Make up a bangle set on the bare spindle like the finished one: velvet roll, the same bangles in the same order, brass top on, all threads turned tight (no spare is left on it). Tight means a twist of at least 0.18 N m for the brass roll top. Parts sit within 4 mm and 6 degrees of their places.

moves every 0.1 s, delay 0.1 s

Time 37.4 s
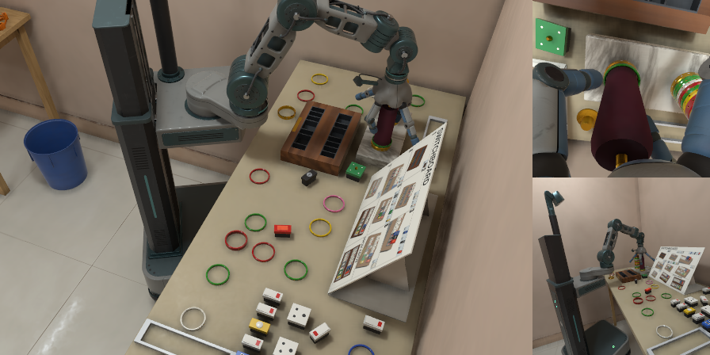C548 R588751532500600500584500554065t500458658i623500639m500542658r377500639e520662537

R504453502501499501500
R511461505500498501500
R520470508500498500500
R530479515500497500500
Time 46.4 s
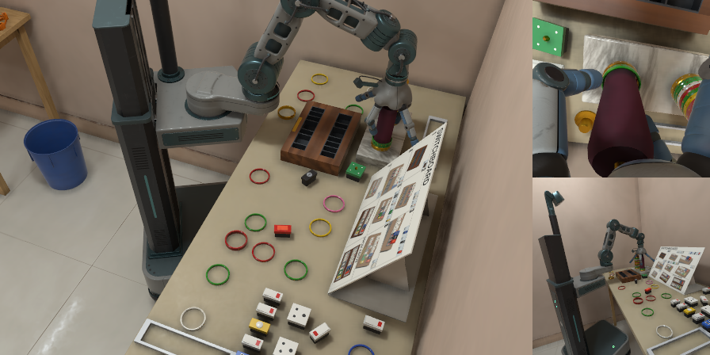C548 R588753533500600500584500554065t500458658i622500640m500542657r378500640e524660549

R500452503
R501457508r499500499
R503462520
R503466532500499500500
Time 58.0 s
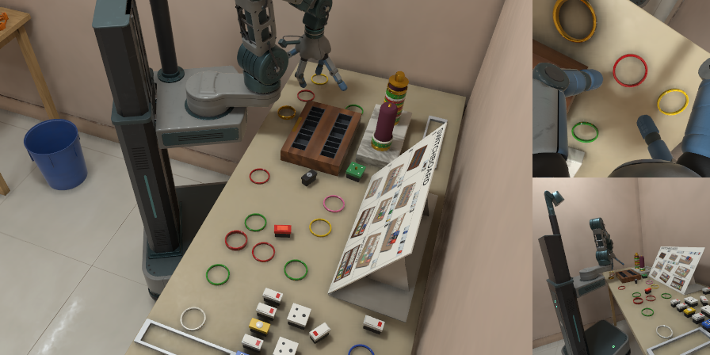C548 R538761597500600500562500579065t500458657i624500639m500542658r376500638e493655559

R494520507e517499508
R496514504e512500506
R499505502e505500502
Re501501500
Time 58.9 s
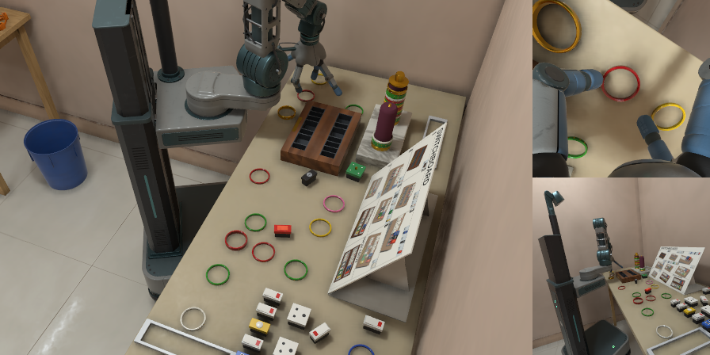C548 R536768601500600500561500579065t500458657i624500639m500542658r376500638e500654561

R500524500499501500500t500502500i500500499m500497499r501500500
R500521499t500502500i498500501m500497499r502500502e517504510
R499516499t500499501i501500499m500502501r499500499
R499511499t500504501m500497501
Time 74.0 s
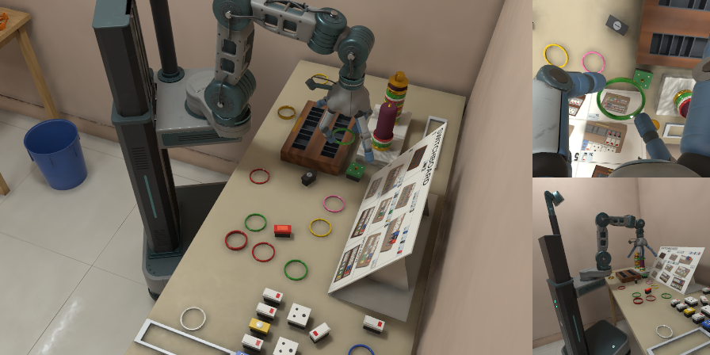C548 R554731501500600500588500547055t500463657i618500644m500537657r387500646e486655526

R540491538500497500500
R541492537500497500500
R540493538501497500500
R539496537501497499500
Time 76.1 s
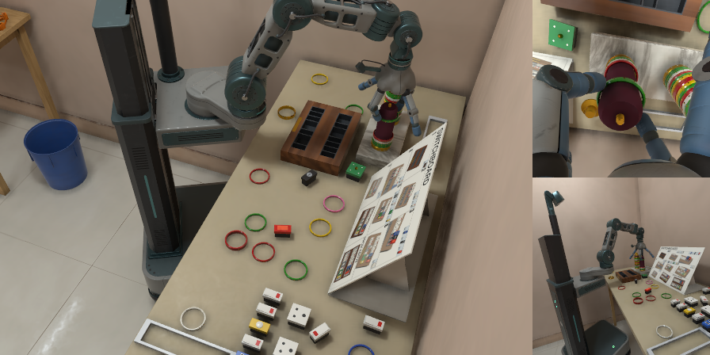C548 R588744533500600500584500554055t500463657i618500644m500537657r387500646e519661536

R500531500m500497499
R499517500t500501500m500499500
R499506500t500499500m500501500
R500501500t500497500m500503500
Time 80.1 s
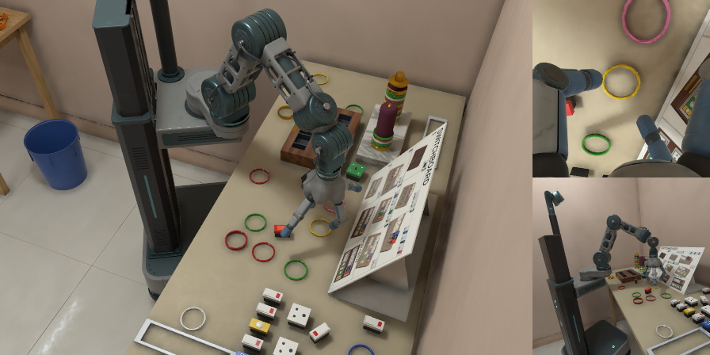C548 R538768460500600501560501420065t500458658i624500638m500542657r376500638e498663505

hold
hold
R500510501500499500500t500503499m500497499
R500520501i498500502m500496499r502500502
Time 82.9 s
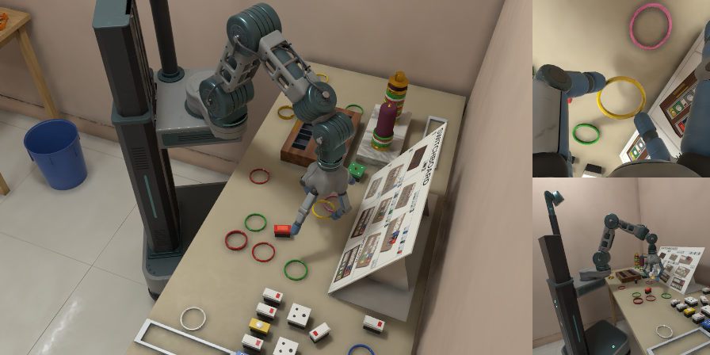C548 R539759462500600499574499433055t500463657i614500647m500537658r386500646e495661508

R512453518501480501500
R515456522500480501500
R518460527500480501500
R521464531501480500500
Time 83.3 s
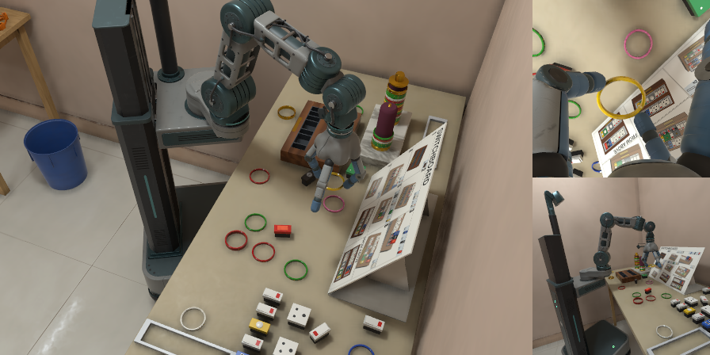C548 R546737472500600499592500461055t500463657i614500647m500537658r386500646e491657517

R524469534501480500500
R526474537500480500500
R527480540500481501500
R528485541501481501500
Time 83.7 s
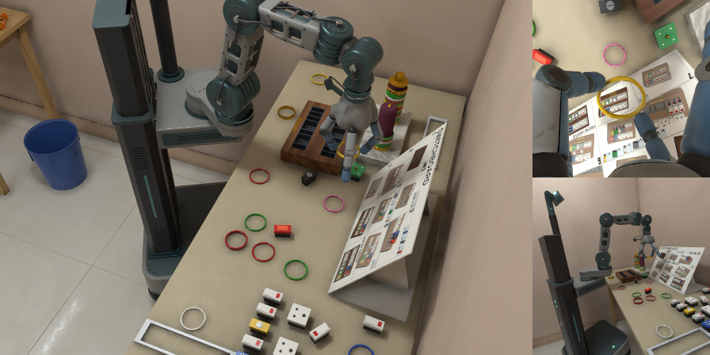C548 R556726487500600499599500489055t500463657i614500647m500537658r386500646e494656524

R529489542501480500500
R529493542500480500500e514502508
R529497543500480500500
R530500543500480500500
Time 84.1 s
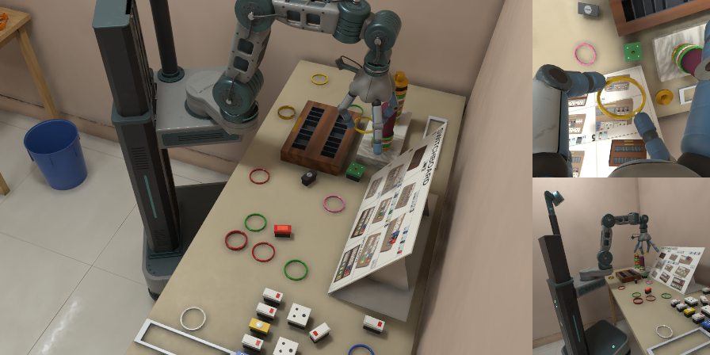C548 R567723503500600500599500515055t500463657i614500647m500537658r386500646e499656527

R530504543500480500500
R529506543500481500500
R528509541501481499500
R526512539501483499500
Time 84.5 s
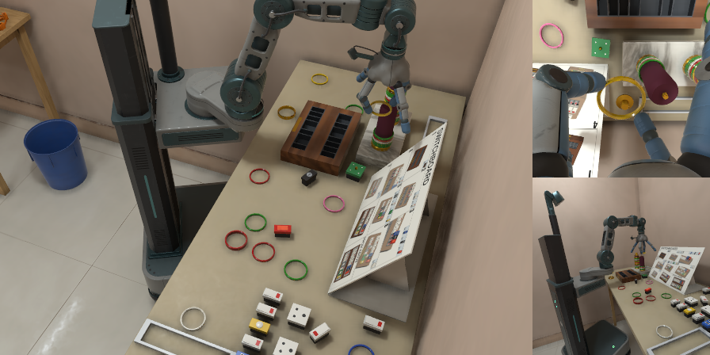C548 R582725523500600500589501545055t500463657i614500647m500537658r386500646e510658533

R521513531500489500500
R515513522500496500500
R508508511
hold
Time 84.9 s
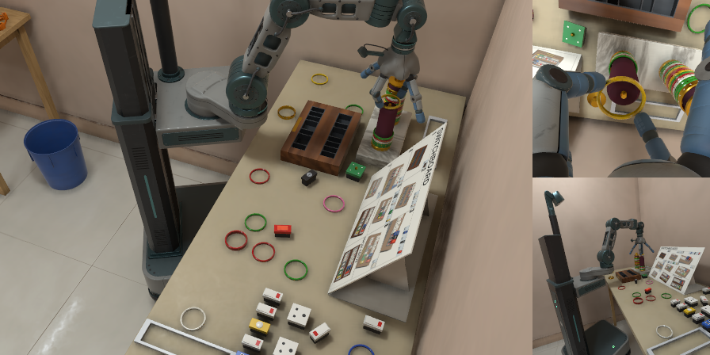C548 R588730532499600500584501554055t500463657i614500647m500537658r386500646e516660537

hold
hold
hold
hold
hold
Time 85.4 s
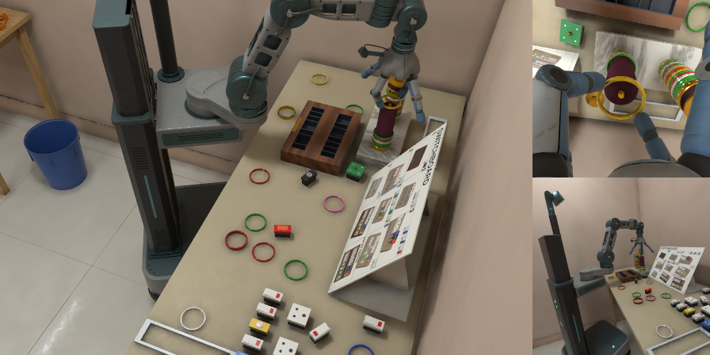C548 R588730532500600500584500554055t500463657i614500647m500537658r386500646e517660537

R499500500
hold
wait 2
R501508500
R501518499
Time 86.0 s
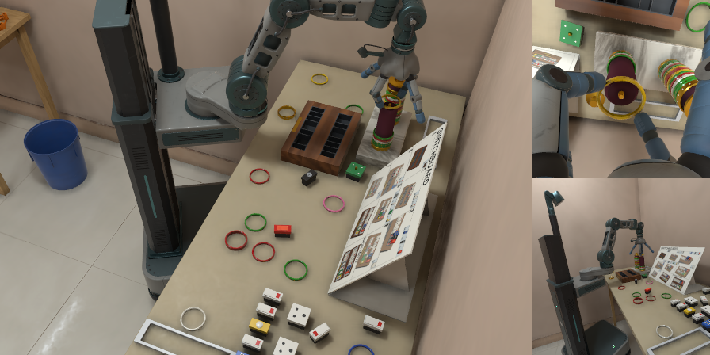C548 R588730532500600500584500554055t500463657i614500647m500537658r386500646e516660537

R501526499
R500530500
R500537501
R500543500
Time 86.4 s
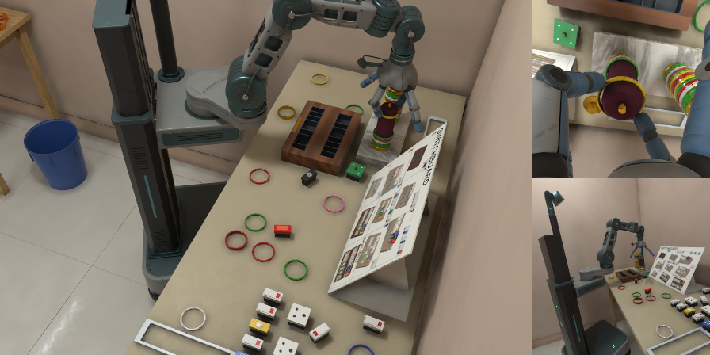C548 R589740532499600500584500554055t500463657i614500647m500537658r386500646e518661536

R500539500
R499529500t500502500m500497499
R500516500t500501500m500499500
R500507500t500499500m500501500
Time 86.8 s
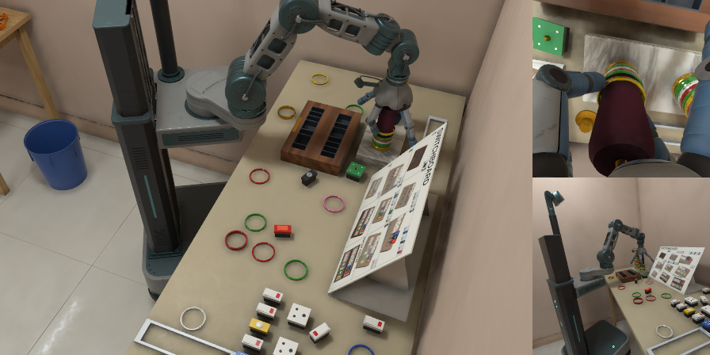C548 R589755532499600500584501554055t500463657i614500647m500537658r386500646e522663536

Rt500497500m500503500
Rt500496500m500504500
hold
Ri505500496m500503500r495500497
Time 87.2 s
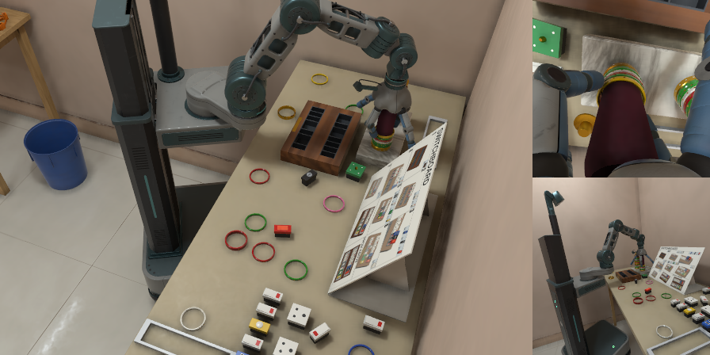C548 R589757532500600500584500554061t500460658i614500647m500539658r386500646e523664536

R500498500i507500494r493500494
R500488500i508500494r492500494
R500475500i506500495r495500495
R500460500
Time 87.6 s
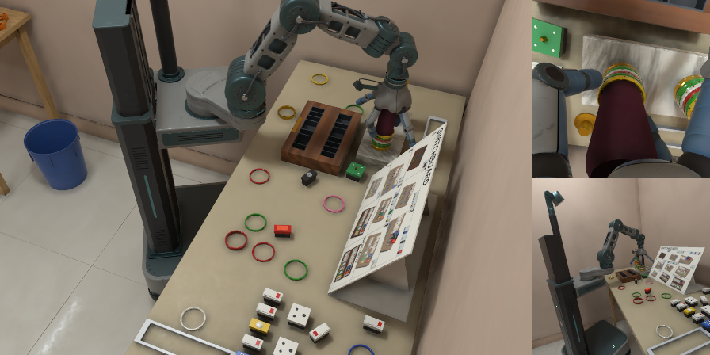C548 R589754532500600500584500554065t500458658i621500641m500542658r379500641e521662536

R500452500i502500498r498500498
R498454499
R494462496r499500499
R486471489500501500500e485496493
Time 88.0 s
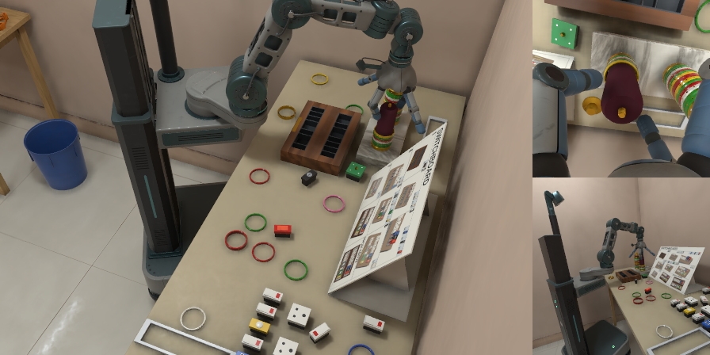C548 R588735532500600500584500554065t500458658i624500638m500542658r377500639e516660537

R478479481500503500500
R467487473500504501500
R460494469500504501500
R457500466500504500500
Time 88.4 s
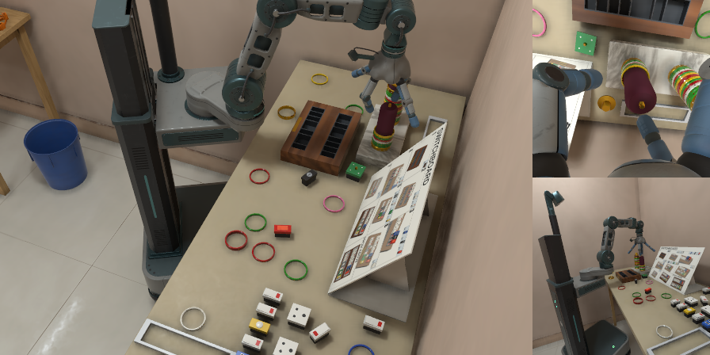C548 R579728525500600500586500551065t500458658i624500638m500542658r376500639e507658534

R456504465500504500500
R457508465500504501500
R457510466500504501500
R457511466500504501500
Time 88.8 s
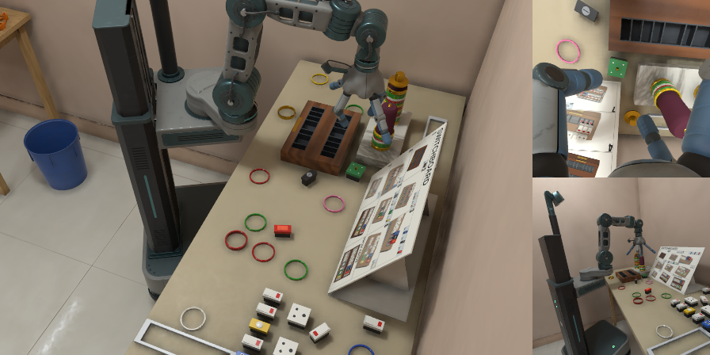C548 R561729511501600500589499546065t500458658i624500638m500542658r376500639e491655529

R457512466500504501500
R458514466500504501500
R458515466500504500500
R458516467500504500500
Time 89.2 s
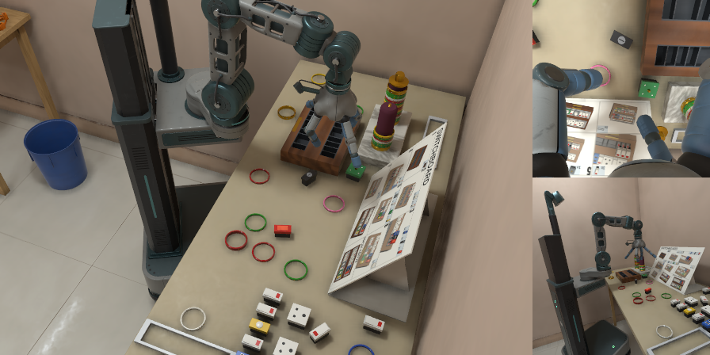C548 R542735496500600500591500541065t500458658i624500638m500542658r376500639e479654527

R458516467500505500500e479500492
R459517467499505501500
R458518467499504501500
R459519468499504500500
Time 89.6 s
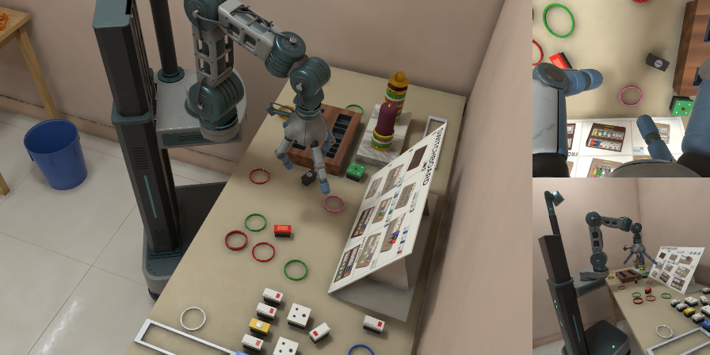C548 R524742482500600500594500535065t500458658i624500638m500542658r376500639e470654524

R459519467500504500500
R459520467500504500500
R460521468499504500500
R460522469499505500500
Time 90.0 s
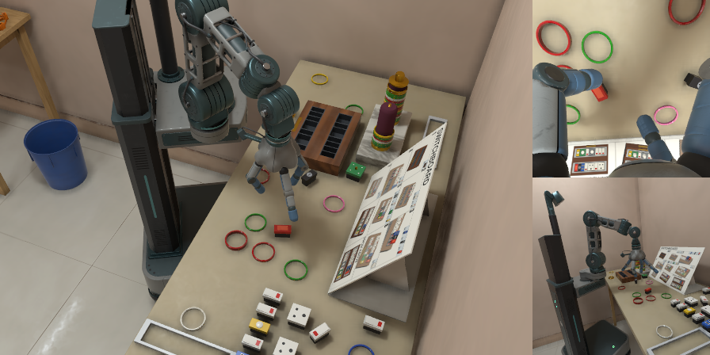C548 R507750469500600501596499530065t500458658i624500638m500542658r376500639e465655519

R461523469499505501500
R462525469499504501500
R465525472499503500500
R474522479
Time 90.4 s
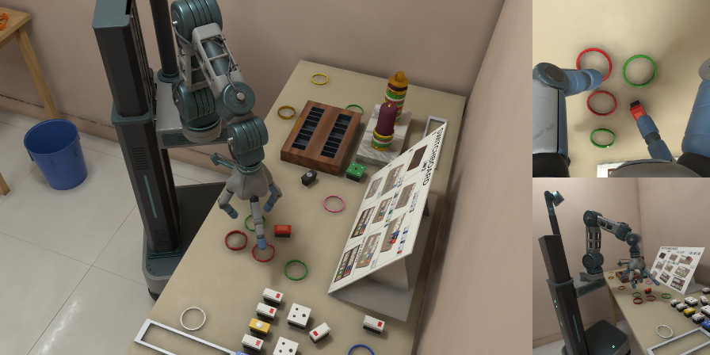C548 R490760456500600501597500524065t500458658i624500638m500542658r376500639e463656510

R484518487
R493511494
hold
hold
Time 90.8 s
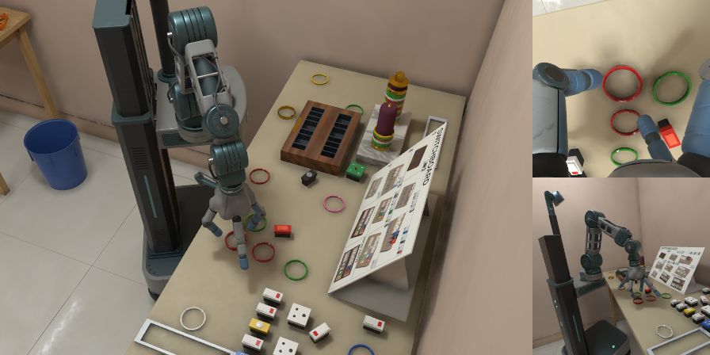C548 R482768450500600500597500522065t500458658i624500638m500542658r376500639e461659503

hold
hold
hold
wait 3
R501510501
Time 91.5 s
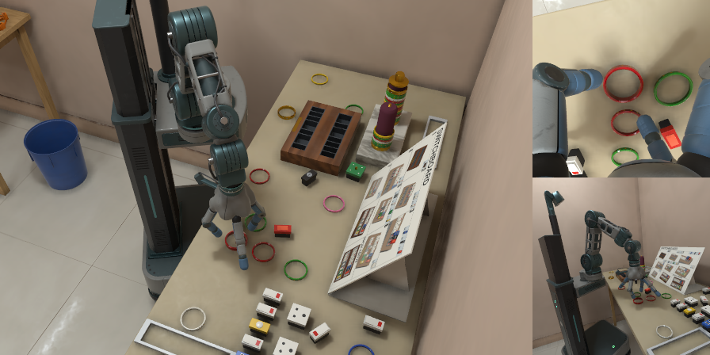C548 R482768450500600500598500522065t500458658i624500638m500542658r376500639e462658503

R501520502
R500524502
R500520501
R500515501
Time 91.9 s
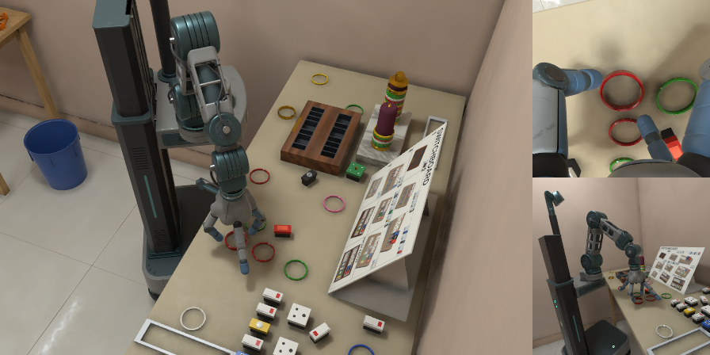C548 R482775450500600500598500522065t500458658i624500638m500542658r376500639e463660499

R500510500t500505500m500494500
R500506500
R500504500t500505500m500494500
Rt500502499m500497499
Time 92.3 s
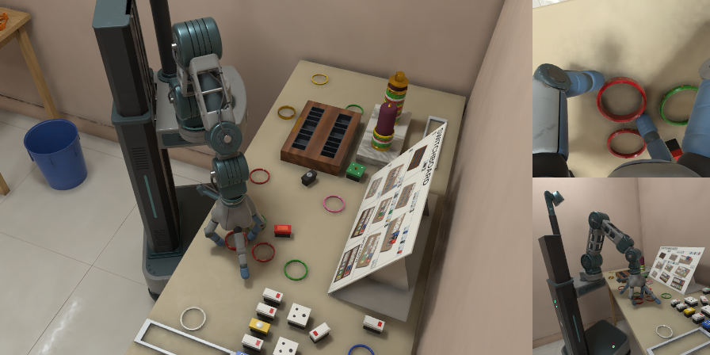C548 R482779450500600500598500522059t500461658i624500638m500539658r376500639e464661497

R500503501t500505499i498500502m500492498r502500502
R500502501i495500504r505500504
R500499501t500504499i494500506r506500505
R503489503i493500505r506500505
R507477505i493500505r507500505
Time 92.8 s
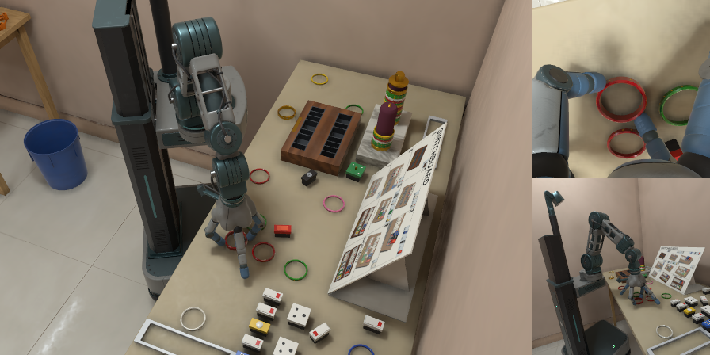C548 R482779450500600500598500522055t500463657i619500643m500537657r381500643e464661498

R516466512500498500500i494500504r507500505e495489525
R524461519501497500500i493500505r506500504
R531462525501496500500i494500504r506500504
R536466528500496500500
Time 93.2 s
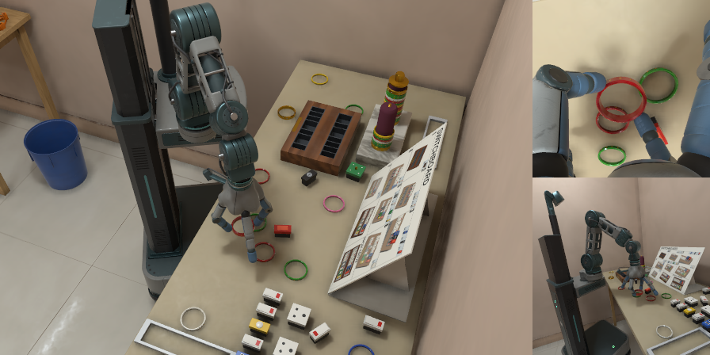C548 R488766455500600500597500524055t500463657i612500648m500537657r388500648e463657507

R538469530500496500500
R539471531501496500500
R540474532501495500500
R541476532501495500500
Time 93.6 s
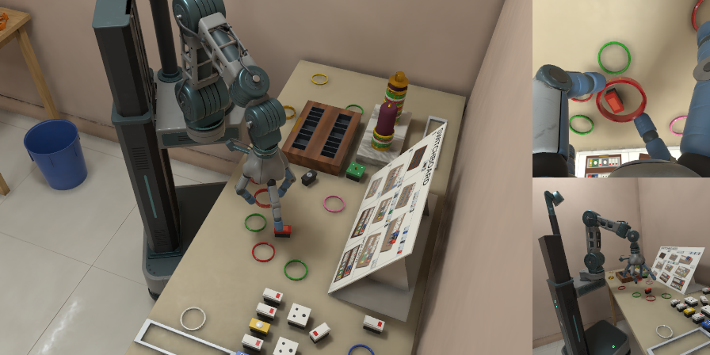C548 R506751469500600499595500531055t500463657i608500650m500537657r392500650e465654521

R541477533501496500500
R542479533501496500500
R542480533501496500500
R542481534501496500500
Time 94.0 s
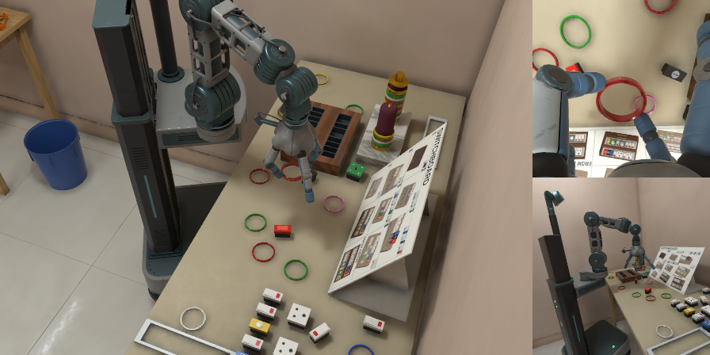C548 R521743481500600500593500536055t500463657i608500650m500537657r392500650e469654524

R542482534500496500500
R543483534500496500500
R543484534501495500500
R543485534501495500500e526501501
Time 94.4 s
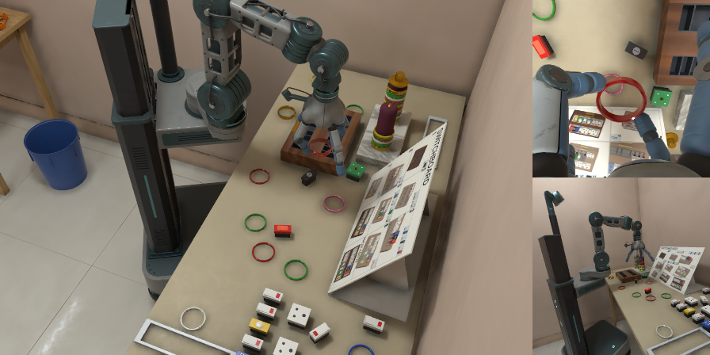C548 R539735495500600499591500541055t500463657i608500650m500537657r392500650e477654527

R543486534500496500500
R543488534500496499500
R544489535500496499500
R544490535500496500500
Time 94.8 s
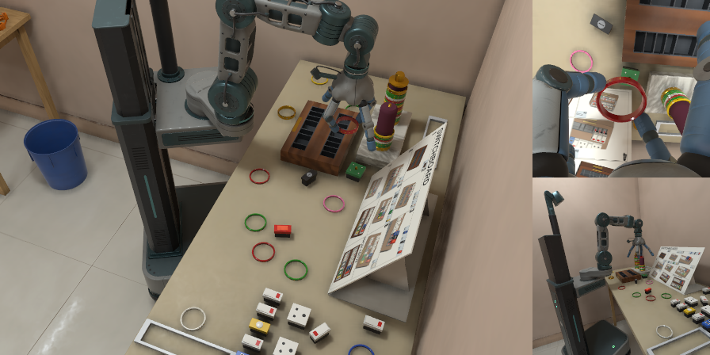C548 R558729509500600500589501547055t500463657i608500650m500537657r392500650e489655529

R544492535501496500500
R544496534501496499500
R541500532500496499500
R536505529
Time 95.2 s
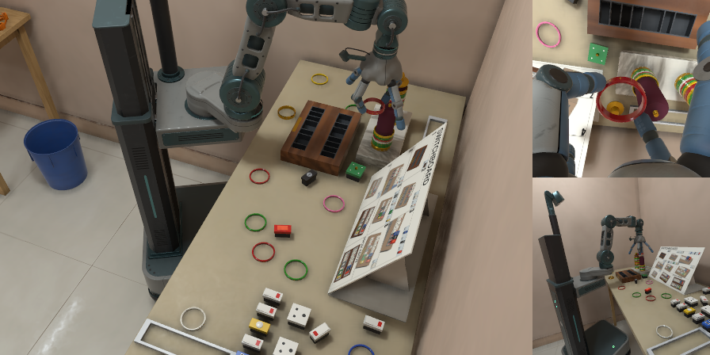C548 R577726523499600500586500552055t500463657i608500650m500537657r392500650e506657533

R525510521
R513512510500499499500
R505508503
hold
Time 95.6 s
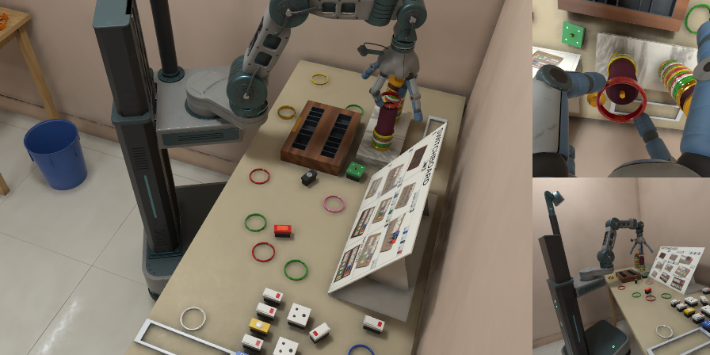C548 R588729532499600500584501554055t500463657i608500650m500537657r392500650e516660537

hold
hold
hold
hold
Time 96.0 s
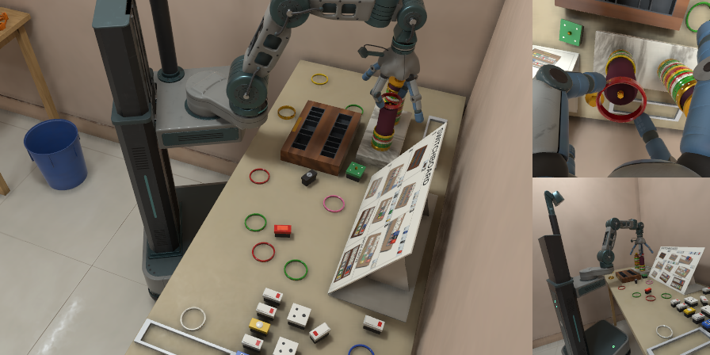C548 R588730533500600500584500554055t500463657i608500650m500537657r392500650e517660537

R499508499
R499516499
R500523499
R500527500
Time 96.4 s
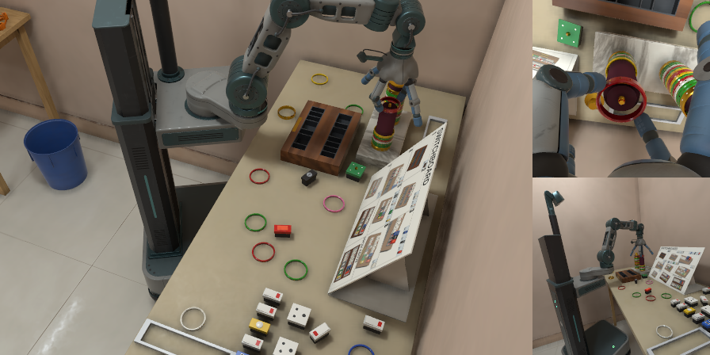C548 R588734532500600500584500554055t500463657i608500650m500537657r392500650e517660537

R500535500
R500540500
R500536500
R500527500t500503500m500496499
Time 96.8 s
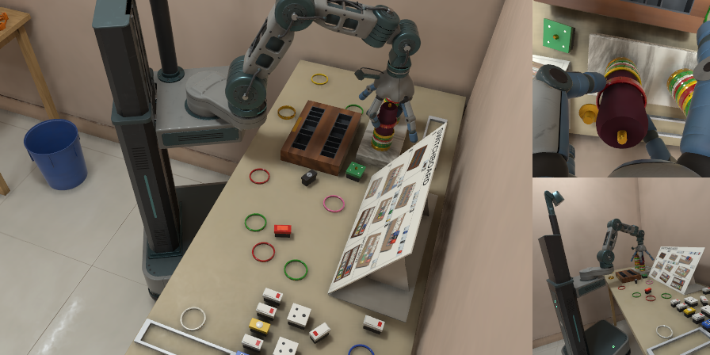C548 R588751532500600500584500554055t500463657i608500650m500537657r392500650e520662536

R499515500t500501500m500499500
R500506500t500499500m500501500
Rt500497500m500503500
Rt500496500m500503500
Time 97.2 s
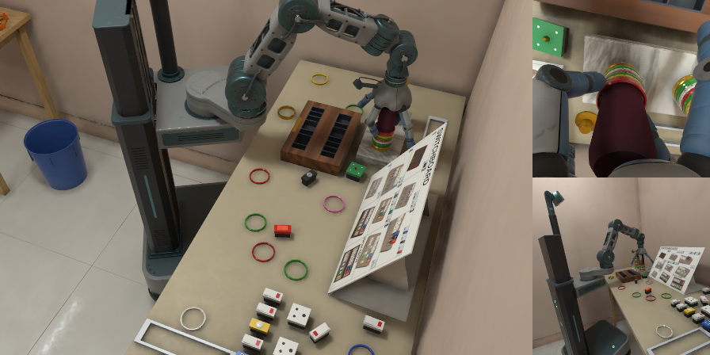C548 R588755532500600500584500554057t500462657i608500650m500538658r392500650e522663536

Rm500503500
Ri507500495r493500495
R500498500i511500492r488500492
R500488500i511500492m500501500r488500491
R500475500i508500494r491500493
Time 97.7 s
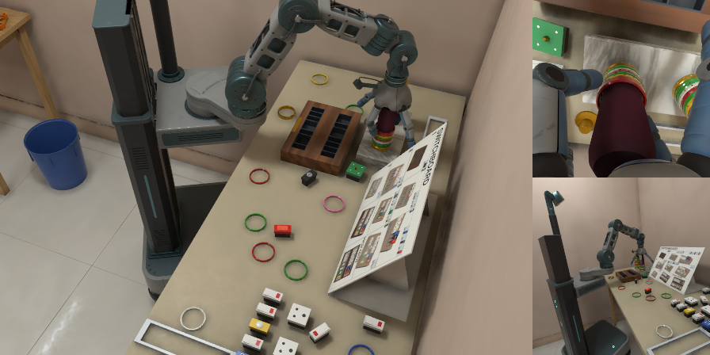C548 R588755532500600500584500554064t500458658i613500647m500541658r387500647e521663536

R500460500i506500495r495500495e489496499
R499453501i505500496r496500497e489496499
R498455504
R496463509
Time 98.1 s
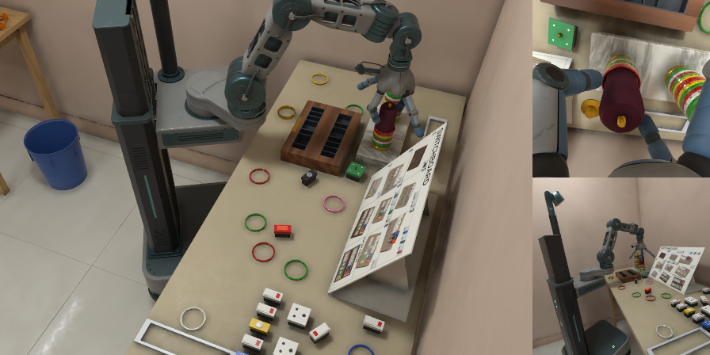C548 R588740532500600500584500554064t500458658i622500640m500542658r377500639e517661536

R492474519
R488483529
R483493540
R479500547
